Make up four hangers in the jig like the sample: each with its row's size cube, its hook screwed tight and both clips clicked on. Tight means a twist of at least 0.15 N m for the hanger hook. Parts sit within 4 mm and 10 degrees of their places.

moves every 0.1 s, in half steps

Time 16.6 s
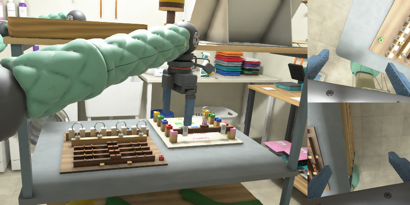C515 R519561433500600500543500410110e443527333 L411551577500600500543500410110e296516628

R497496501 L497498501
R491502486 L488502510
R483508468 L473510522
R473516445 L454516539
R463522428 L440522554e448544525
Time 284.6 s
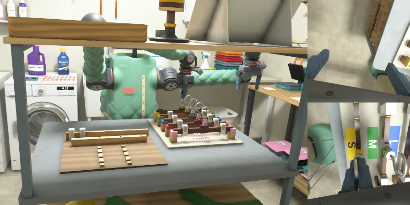C515 R545591613500600500543500410004e429501573 L635577626500600500403500474110e661574737

R496508503
R496508503
R497508501e516506500
R497508501
R496508503
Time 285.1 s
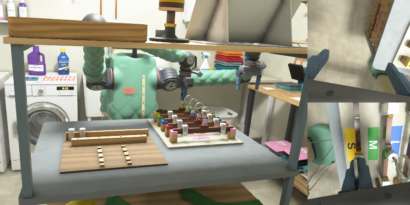C515 R545594613500600500543500410004e430502573 L635577626500600500403500474110e661574737

R496508503
R497508501
R497506501
hold
R497498501
hold
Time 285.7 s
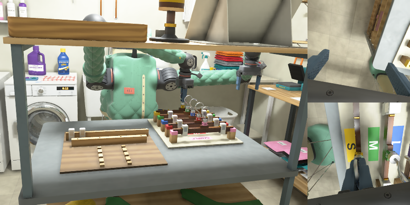C515 R545595613500600500543500410004e430503573 L635577626500600500403500474110e661574737

hold
hold
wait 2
R499498502500516500500
R499498502500536500500
R498498504500566500500e515464531
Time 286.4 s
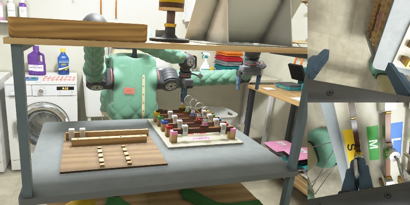C515 R545595612500600500531500405004e431501574 L635577626500600500403500474110e661574737

R496498503500592500500
R496498503499602502500e521444554
R496498503500604500500
R496498503500608500500e526442566
R497498501500606500500e532442572
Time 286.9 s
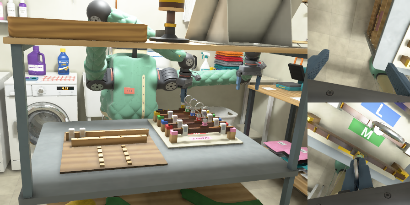C515 R545596613500600500441500419004e433484590 L635577626500600500404500474110e661574737

R496498503500606500500e534446577
R496498503500606500500e537450579
R496498503500604500500e539454580
R496498503500606500500e543458584
R496500503500600500500
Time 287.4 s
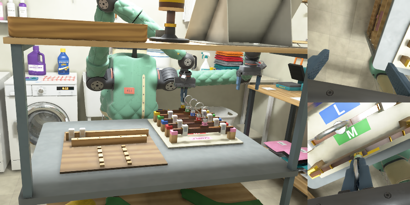C515 R545596613500600500400500497004e440468614 L635577626500600500403500474110e661574737

R497500501500600500500e534484547
R497500501500598500500e524498515
R497500501500598500500e518504500
R497500501500596500500
R496500503500596500500
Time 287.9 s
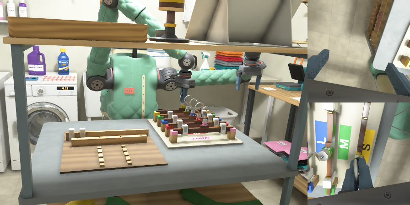C515 R545596612500600500446500584004e444464624 L635577625500600500404500474110e661574736

R498500504498578499500e536490547
R498500504498540499500
hold
hold
hold
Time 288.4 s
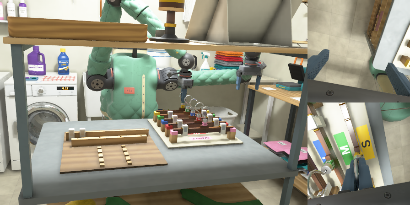C515 R545596613500600500480500598004e447461632 L635577626500600500403500474110e661573736

R497498501498500499500
hold
hold
hold
R497498501500500500500
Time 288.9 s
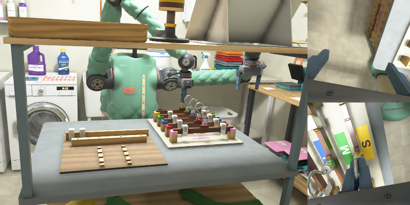C515 R545596613500600499480501598004e447461632 L635577626500600500403500474110e661574736

hold
hold
hold
R496498503500496500540e509512480
R496500503502490501540e502518458
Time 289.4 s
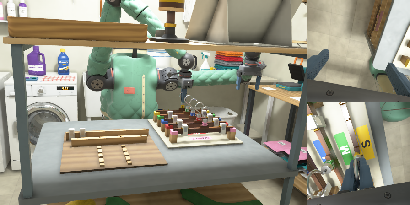C515 R545596613500600499478501598017e446461631 L635577626500600500403500474110e661574736

R497500501502478501540e491530427
R497498501500462500529e480542401
R497498501500434500500
R497498501500406500500
R499498502501394498500e481564399
